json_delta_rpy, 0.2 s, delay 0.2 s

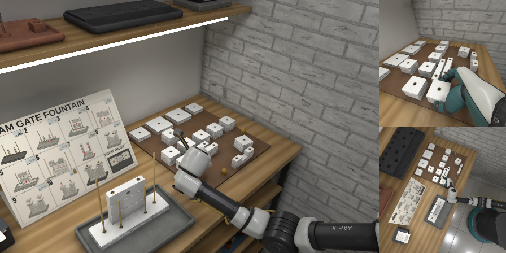R 625 -501 851, 52 -26 -81, -45 -89 0, 49, tips 15 16 124, 23 79 125, 7 79 125, -10 41 57, -22 41 52. Base. Camera 401 302 1575, 22 -80 -56, -95 -31 6

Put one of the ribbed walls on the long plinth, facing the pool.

{"arm": {"position": {"x": -13.9, "y": 7.6, "z": -3.3}, "grip": 0.36, "ring": {"ring_x": -0.9, "ring_y": 1.7, "ring_z": -0.8}}}
